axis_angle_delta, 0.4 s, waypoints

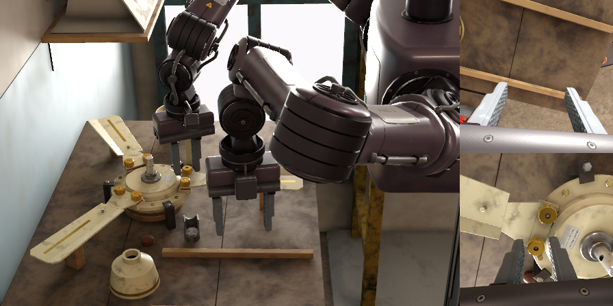R 473 -114 79, 0 0 -100, 92 39 0, 29. L 347 170 143, 0 -1 -100, -98 -18 0, 67. Base. Camera 290 1168 861, 6 -86 -50, -100 -6 -3

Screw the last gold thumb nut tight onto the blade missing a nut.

right position: 0.0 -0.1 -0.1; rotation: 0.00 0.01 1.00 16.1; gripper: 1.0
left position: 0.0 0.0 0.0
base: 0.0 0.0 0.0
